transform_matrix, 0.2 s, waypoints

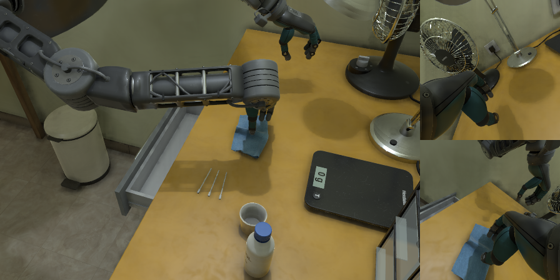R 643 -40 948, -1 0 -100, -19 98 0, 38, tips 15 21 125, 21 73 125, 4 73 126, -12 74 122. L 664 182 1023, 9 13 -99, -86 -49 -14, 37, tips 15 -20 124, 21 -73 126, 4 -73 126, -12 -73 122. Base. Camera 865 -679 1561, -34 62 -71, 88 48 0
right matrix: -0.983 -0.185 -0.005 0.643 -0.185 0.983 -0.003 -0.040 0.006 -0.002 -1.000 0.948; gripper: 0.038; thumb: 0.015 0.021 0.125; index: 0.021 0.073 0.125; middle: 0.004 0.073 0.126; ring: -0.012 0.074 0.122
left matrix: 0.505 -0.858 0.088 0.664 -0.860 -0.493 0.129 0.182 -0.067 -0.141 -0.988 1.023; gripper: 0.037; thumb: 0.015 -0.020 0.124; index: 0.021 -0.073 0.126; middle: 0.004 -0.073 0.126; ring: -0.012 -0.073 0.122
base: 0.000 0.000 0.000

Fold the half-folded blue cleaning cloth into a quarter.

right matrix: -0.976 -0.219 -0.005 0.652 -0.219 0.976 -0.003 -0.038 0.006 -0.002 -1.000 0.955; thumb: 0.015 0.020 0.125; index: 0.021 0.074 0.125
left index: 0.021 -0.072 0.126; ring: -0.012 -0.074 0.122
